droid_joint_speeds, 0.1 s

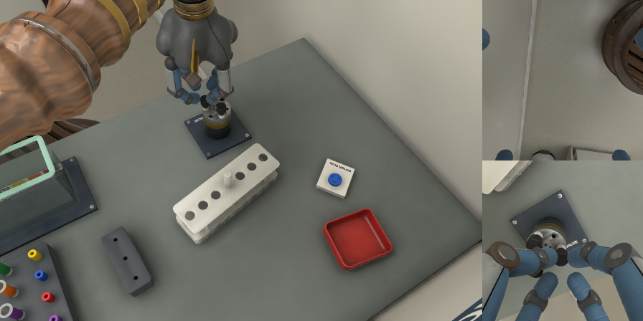R joints 41 101 -94 116 97 -82 -66, 599 -121 133, 1 -1 -100, -76 65 -1, 23, tips 0 -22 179, 21 0 178, 0 21 178, -21 0 179. L joints -103 -66 103 136 82 -115 144, 467 357 109, 0 -1 -100, 0 -100 1, 195, tips 0 110 179, 110 0 179, 0 -110 179, -110 0 179. Torso joints 263. Base. Camera 688 -596 688, -1 50 -86, 100 6 2

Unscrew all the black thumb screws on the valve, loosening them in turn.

[0.05, 0.10, -0.06, 0.08, 0.05, 0.10, 1.83, 0.88, 0.000, 0.000, 0.000, 0.000, 0.000, 0.000, 0.000, 0.000, 0.000, 0.000, 0.000, 0.000, 0.00, 0.00, 0.01, 0.00, 0.01, 0.00, 0.00, 0.00, 0.000, 0.000, 0.000, 0.000, 0.000, 0.000, 0.000, 0.000, 0.000, 0.000, 0.000, 0.000, -0.003, 0.000, 0.000, 0.00]
